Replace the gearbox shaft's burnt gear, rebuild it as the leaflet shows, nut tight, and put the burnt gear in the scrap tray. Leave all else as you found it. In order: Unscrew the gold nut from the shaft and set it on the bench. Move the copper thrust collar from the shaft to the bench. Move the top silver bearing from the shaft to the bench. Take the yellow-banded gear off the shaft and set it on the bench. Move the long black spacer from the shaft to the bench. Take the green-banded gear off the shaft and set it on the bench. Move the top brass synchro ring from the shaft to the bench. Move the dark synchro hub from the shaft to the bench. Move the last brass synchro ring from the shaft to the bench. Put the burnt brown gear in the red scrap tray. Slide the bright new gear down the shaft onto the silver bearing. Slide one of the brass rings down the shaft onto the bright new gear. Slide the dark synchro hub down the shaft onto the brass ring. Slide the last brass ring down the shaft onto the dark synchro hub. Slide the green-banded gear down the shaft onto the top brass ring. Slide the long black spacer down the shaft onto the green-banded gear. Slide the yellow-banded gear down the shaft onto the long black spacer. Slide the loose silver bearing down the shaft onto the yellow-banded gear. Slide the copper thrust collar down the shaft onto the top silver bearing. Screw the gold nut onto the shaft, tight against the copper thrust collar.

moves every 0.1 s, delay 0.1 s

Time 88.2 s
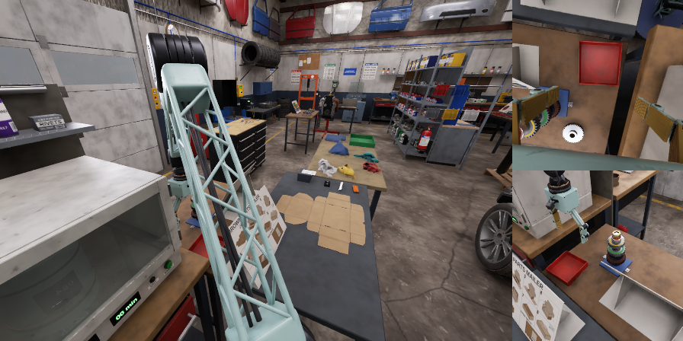C525 R413667450500600500460500408176e452496379

hold
R500498500
R500493500e500493500
R500485500e500485500
R500478500e500479500
R500474500e501476498
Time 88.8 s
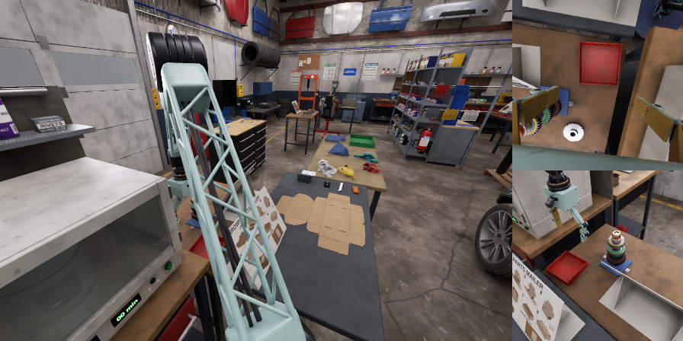C525 R413666450500600500460500408176e452495379

R500475500e501476498
R500478500e500478500
R500479500e500478500
R500479500e500479500
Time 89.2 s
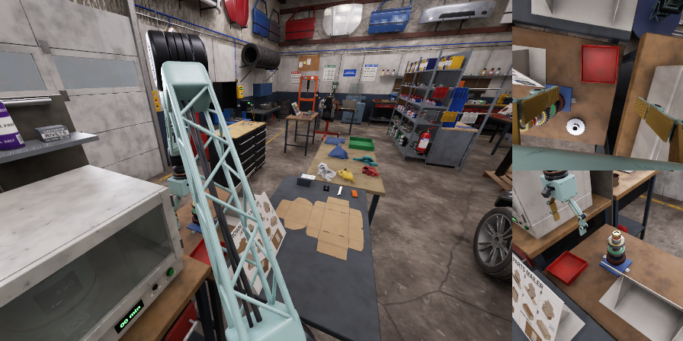C525 R413665450500600500460500408176e453495379

R500479500e500479500
R500479500e500479500
R500479500e500479500
R500479500e500479500
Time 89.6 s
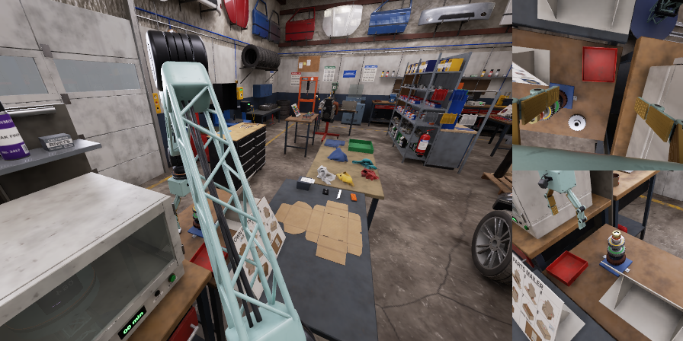C525 R414665450500600500460500408176e453495378

R499480500e499479501
R500483500e498481503
R500489500e498486503
hold
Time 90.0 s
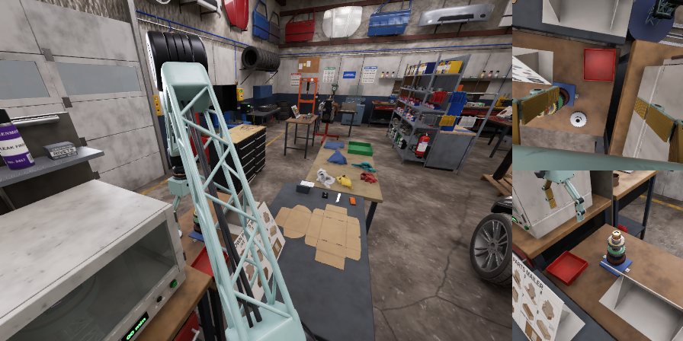C525 R413666450500600500460500408176e452495379

hold
hold
hold
hold
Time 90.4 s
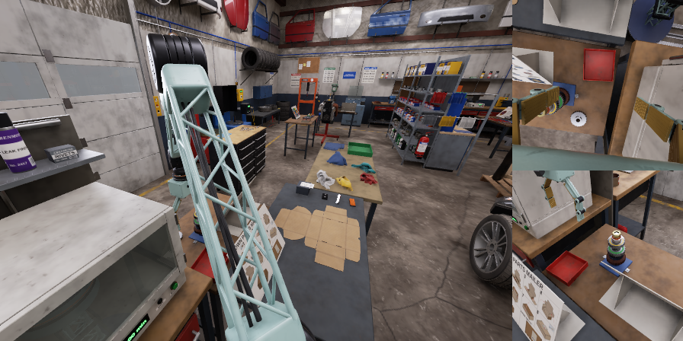C525 R413667450500600500460500408176e452496379

R500500503500504500460
R499501506500510500460
R498503512500519500460
R497504517500527500460
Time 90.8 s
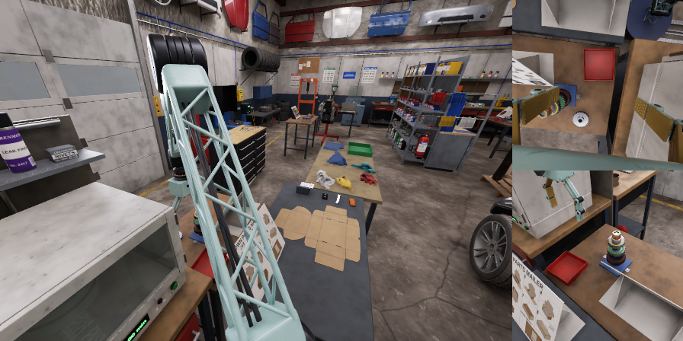C525 R413667451500600500454500411171e452496380

R496504523500533500460
R496505525500537500460
R496505526501539500460
R497505526501539500460
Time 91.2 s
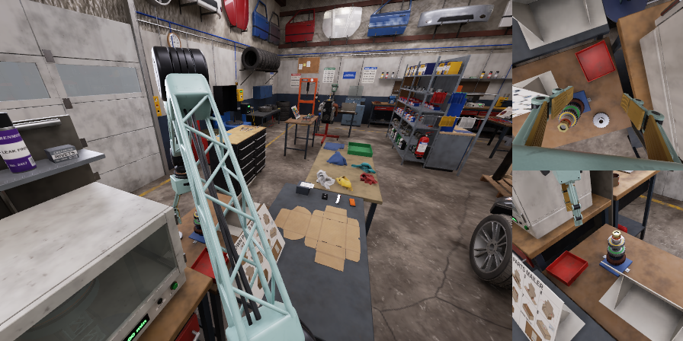C525 R412669460500600499419500441114e451502385

R497505526501539500460
R496505526501539501473
R495506525502540501500
R496505525502539500500
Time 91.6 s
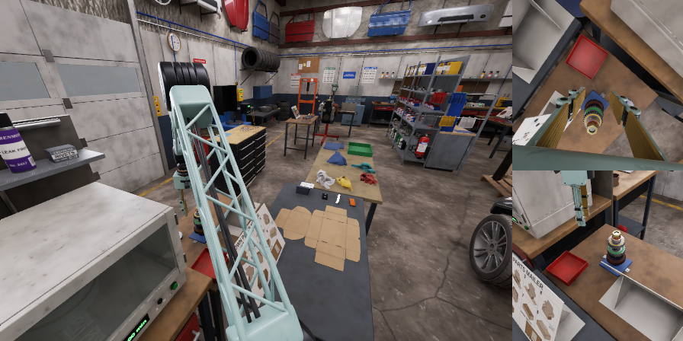C525 R410671471500600499400500495058e450509392

R496506525501539500500
R496505526501539500500
R497506525501540500500
R496506525502540500500
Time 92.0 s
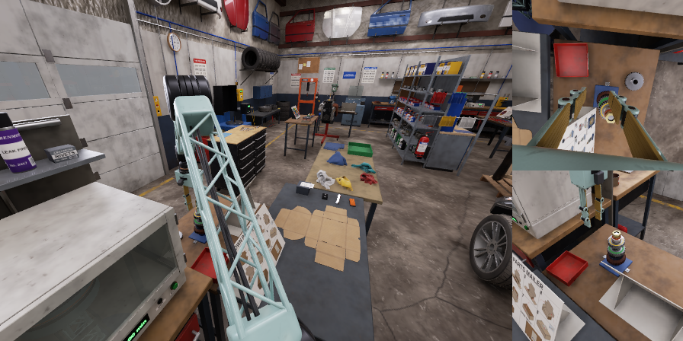C525 R409673481501600499414501551058e449517398

R496506524502539500500
R496505524502539501500
R497506523501539501500
R497507523501539501500
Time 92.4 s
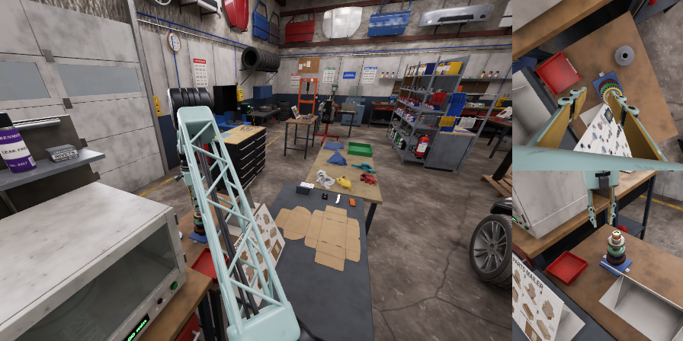C525 R407675491501600499457501590058e449525404

R496507522501538500500
R496506521502536500500
R497506517502531500500
R498505513501525500500
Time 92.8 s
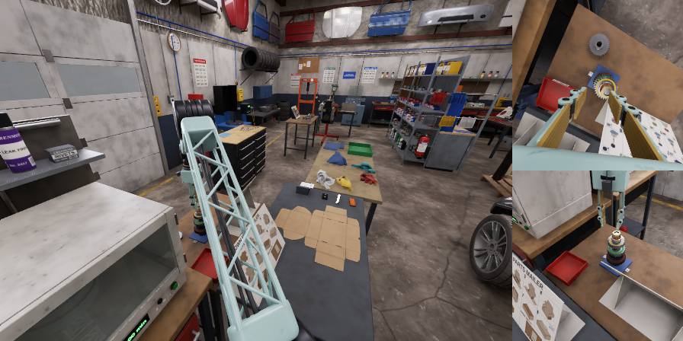C525 R406678501500600499511501599058e448534409

R499503508501516500500
R499502505501509501500
R500500501501504501500
hold
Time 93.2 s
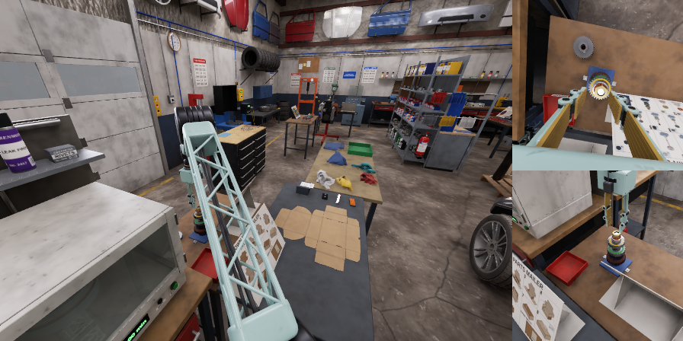C525 R405679505500600499538501593058e448538411

R500501500501500500500
hold
hold
R500502503500501500500
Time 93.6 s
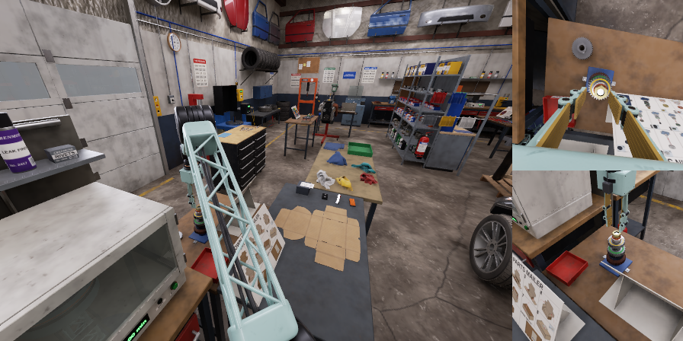C525 R405680505500600500539500592058e448537411

R501506506500503500500
R501513506500503500500
R501518504500502500500
R500516502
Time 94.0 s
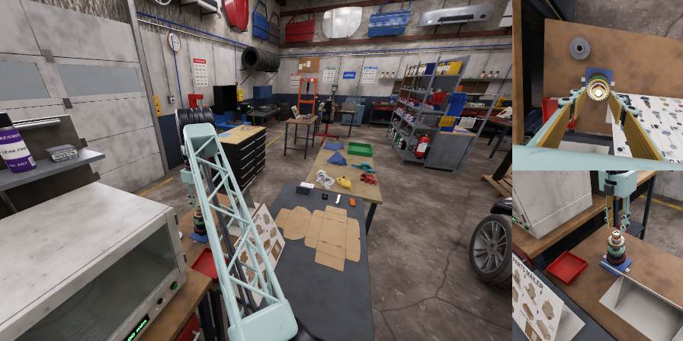C525 R405682506500600500542500591058e448540412

R500511501
hold
hold
hold
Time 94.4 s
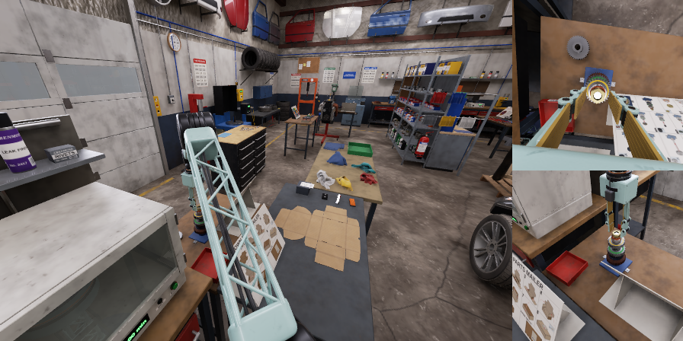C525 R405687507500600500542500591058e447543414

R500500500500500500465
hold
hold
hold
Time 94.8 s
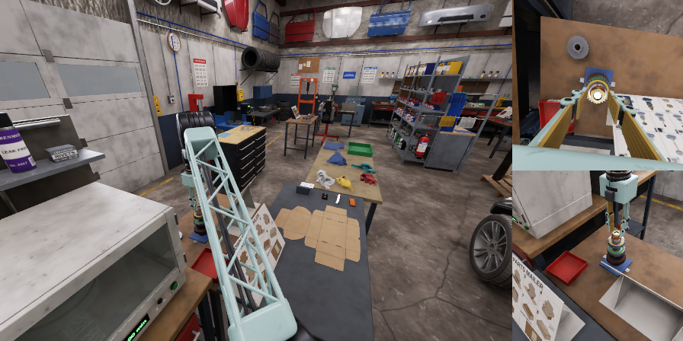C525 R405687507500600500542500591045e447543414

R500500500
hold
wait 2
R500500500500484500500
R500500500500467500500
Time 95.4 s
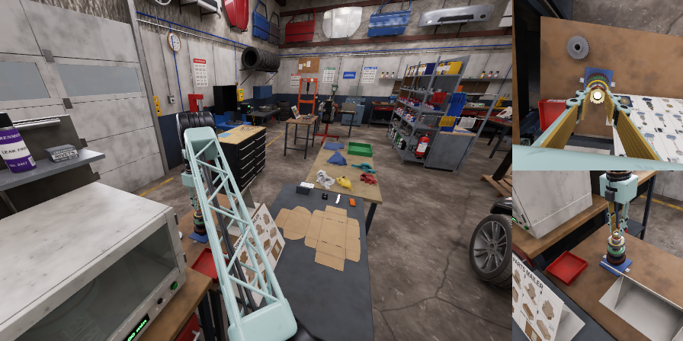C525 R405687507500600500542500591035e447543414

R500500500500458500500
R500500501500458500500
R500500501500458500500
R500500501500459500500
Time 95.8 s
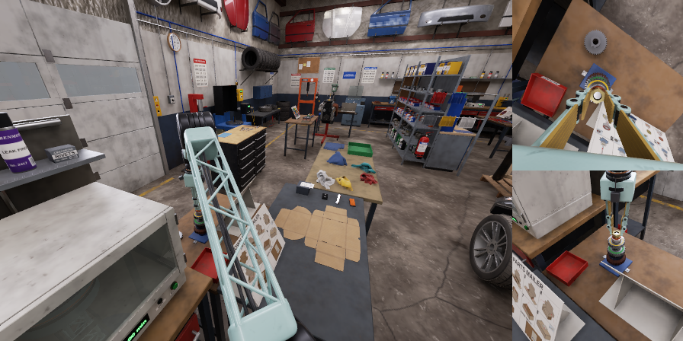C525 R405687507500600500490500600035e447543414

R500500501500459500500
R500500502500459500500
R500500502500459500500
R500500502500459500500
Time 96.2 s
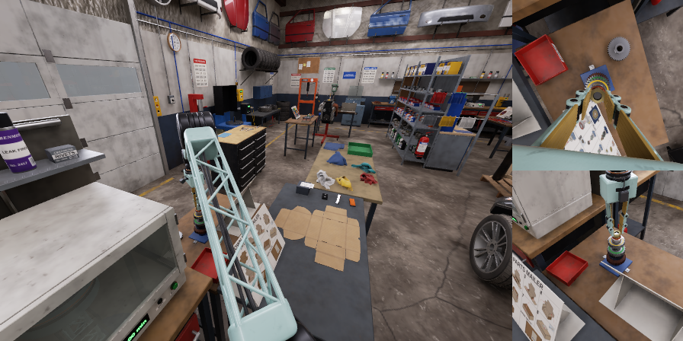C525 R405687507500600500435500576035e447543414

R499500503500459500500
R499500503500459500500
R499500503500459500500
R499500503501459500500
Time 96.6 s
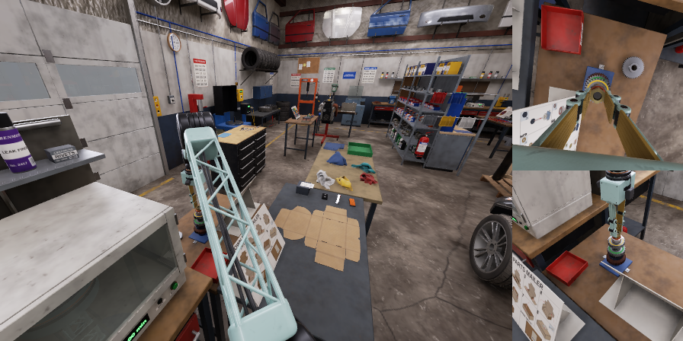C525 R406687507500600499403500525035e447543414

R499500503501459501500
R498500503501459501500
R498500503501459501500
R498500503501459501500
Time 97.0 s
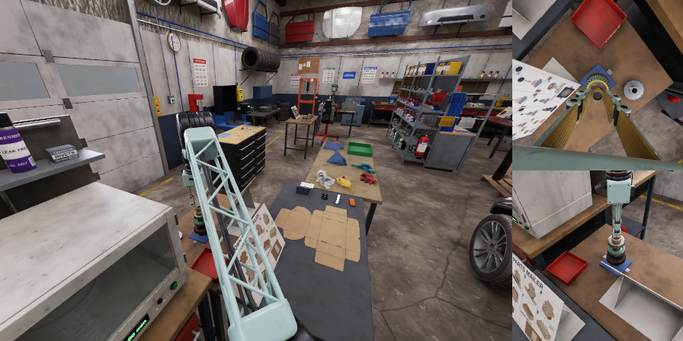C525 R406687507501600499406500466035e447543414

R498500503501459501500
R497500503501459501500
R497500503500459501500
R497500502500459501500
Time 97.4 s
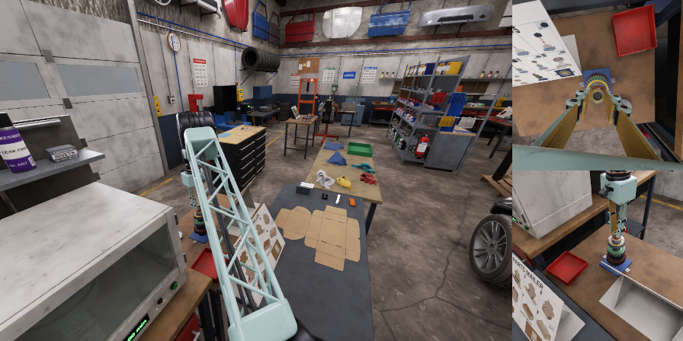C525 R406687507501600500442500418035e447543414

R497500502500459501500
R497500502501459501500
R497500502500459501500
R497500501500459501500
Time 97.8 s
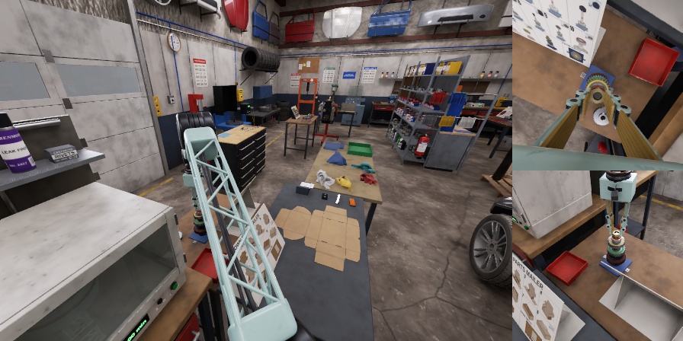C525 R406687507501600500499500400035e447543414

R497500501500459501500
R497500501500459501500
R497500500500459501500
R497500500500460501500
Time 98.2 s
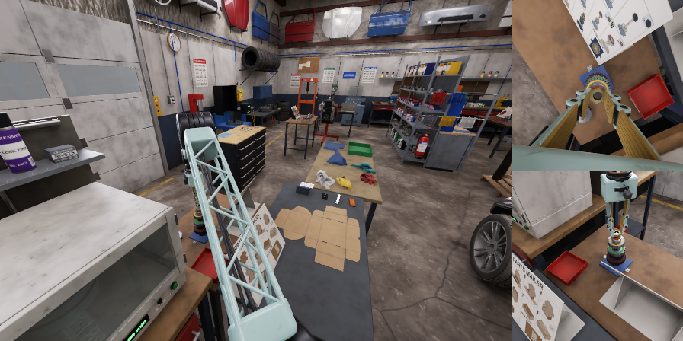C525 R406687507501600500556499417035e447543414

R497500500500459501500
R497500500499459501500
R497500500499459501500
R498500499499459501500
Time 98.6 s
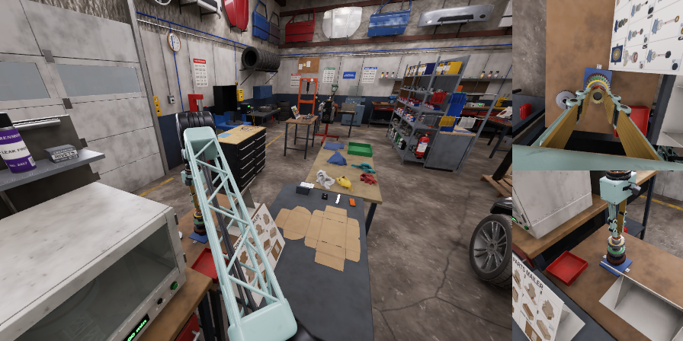C525 R406687507501600500593499464035e447543414

R498500499500459501516
R498500499500469501500
hold
R500500500499497500500
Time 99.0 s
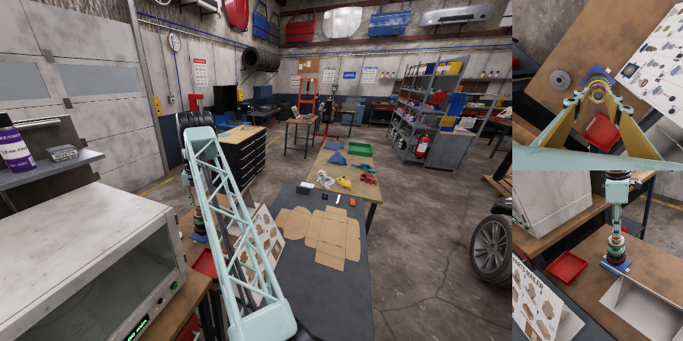C525 R405687507500600501598500518050e447543413

hold
hold
R500500500500518500500
R501500500500534500500
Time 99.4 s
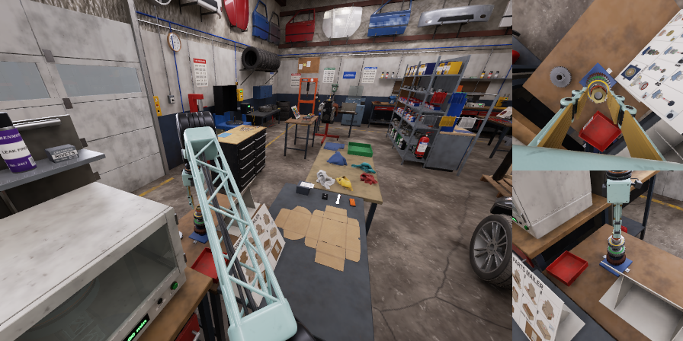C525 R405687507500600500598500521051e447543414

R500500500500542500500
R500500500500542500500
R500500500500542500500
R500501500500542500500
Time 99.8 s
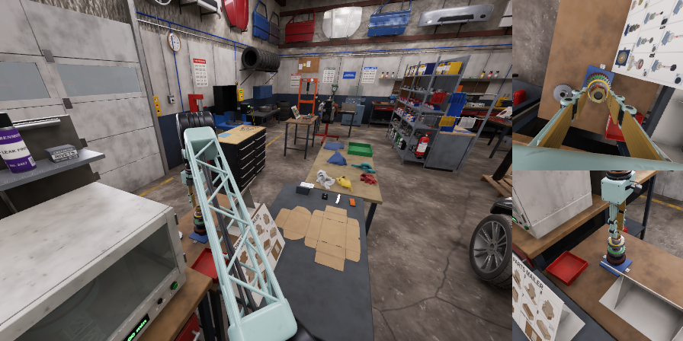C525 R405687507500600500594500467051e447543414

R501500500500542500500
R500500500500542500500
R500500500500541500500
R500500500500541500500
